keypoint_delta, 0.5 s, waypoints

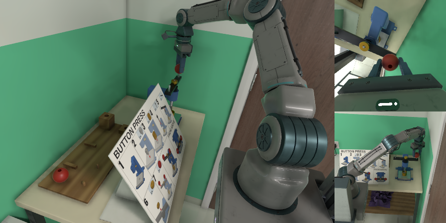R 96 335 951, 1 100 0, -25 0 97, 47. Base. Camera 594, 6 52 85, 99 -11 0

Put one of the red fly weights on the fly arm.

R500522500498501510503501491 B500500500
